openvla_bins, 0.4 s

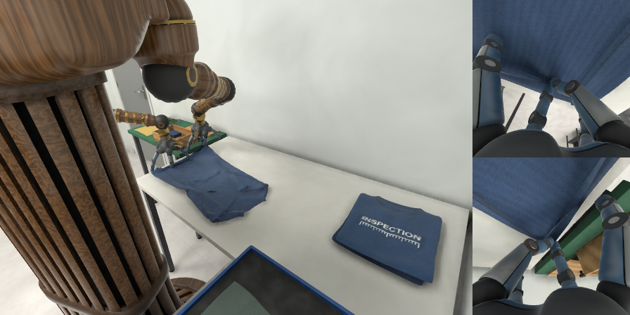R -218 -94 1581, 2 67 74, -52 -62 58, 0, tips 0 -6 180, 115 0 177, 1 8 183, -116 0 177. L -394 43 1429, 4 83 55, 40 49 -77, 0, tips 0 10 182, 121 0 175, 0 -6 182, -116 0 177. Base. Camera 694, -8 -88 -47

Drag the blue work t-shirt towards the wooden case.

128 128 128 128 128 128 0 128 128 128 128 128 128 128 128 128 128 128 128 124 119 128 128 128 128 0 128 128 128 126 128 128 128 128 128 128 128 128 128 128 128
